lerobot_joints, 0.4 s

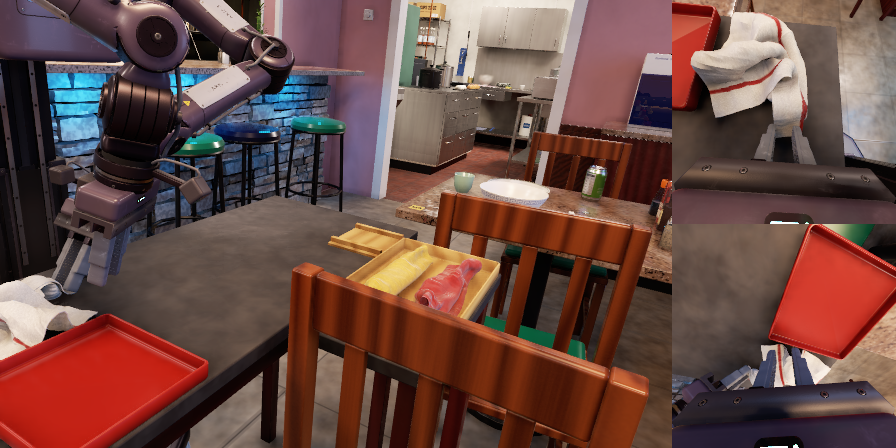R joints 93 26 -121 86 -74 13 -58, 451 -183 104, -24 -12 -97, 45 -89 0, 22. L joints 57 17 -109 100 -29 -25 -118, 282 -137 18, 1 -55 -84, -100 -1 0, 22. Torso joints 811. Base. Camera 964 -519 379, -46 82 -33, 85 51 8
{"right_j1.pos": 93.1, "right_j2.pos": 26.1, "right_j3.pos": -120.6, "right_j4.pos": 85.9, "right_j5.pos": -73.8, "right_j6.pos": 12.9, "right_j7.pos": -58.3, "right_grip.pos": 20, "left_j1.pos": 57.4, "left_j2.pos": 16.6, "left_j3.pos": -109.2, "left_j4.pos": 99.9, "left_j5.pos": -29.4, "left_j6.pos": -25.1, "left_j7.pos": -117.9, "left_grip.pos": 20, "t1.pos": 810.9, "forward.pos": 0.0, "left.pos": 0.0, "turn_left.pos": 0.0}

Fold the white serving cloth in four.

{"right_j1.pos": 93.1, "right_j2.pos": 26.1, "right_j3.pos": -120.6, "right_j4.pos": 85.8, "right_j5.pos": -73.8, "right_j6.pos": 12.9, "right_j7.pos": -58.4, "right_grip.pos": 20, "left_j1.pos": 57.1, "left_j2.pos": 16.5, "left_j3.pos": -109.5, "left_j4.pos": 99.2, "left_j5.pos": -28.9, "left_j6.pos": -24.9, "left_j7.pos": -118.3, "left_grip.pos": 20, "t1.pos": 810.9, "forward.pos": 0.0, "left.pos": 0.0, "turn_left.pos": 0.0}
